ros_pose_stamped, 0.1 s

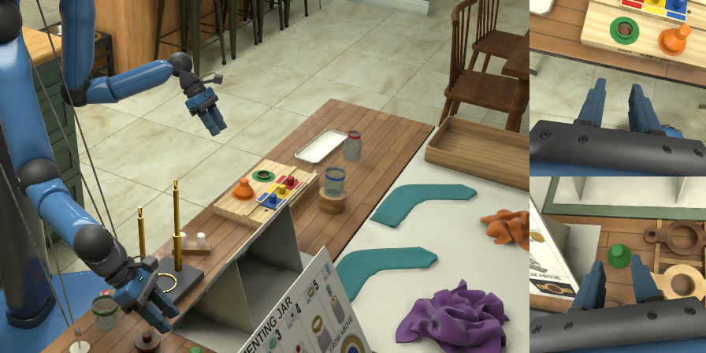R 593 -525 130, 67 2 -74, 2 -100 0, 36. L 446 274 146, 58 -13 -80, -21 -98 0, 33. Base. Camera 1002 -1492 1133, -19 83 -53, 97 25 4
right_pose: {position: {x: 0.5927, y: -0.5252, z: 0.1297}, orientation: {x: -0.933, y: -0.010, z: -0.360, w: 0.006}}
right_gripper: {position: 0.0356}
left_pose: {position: {x: 0.4462, y: 0.2738, z: 0.1460}, orientation: {x: 0.944, y: -0.102, z: 0.313, w: 0.034}}
left_gripper: {position: 0.0327}
base: {forward: 0.0000, left: 0.0000, turn_left: 0.000}

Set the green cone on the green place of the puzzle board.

right_pose: {position: {x: 0.5923, y: -0.5243, z: 0.1250}, orientation: {x: -0.933, y: -0.010, z: -0.360, w: 0.005}}
left_pose: {position: {x: 0.4464, y: 0.2742, z: 0.1457}, orientation: {x: 0.944, y: -0.102, z: 0.313, w: 0.034}}
base: {forward: -0.0001, left: -0.0001, turn_left: 0.000}
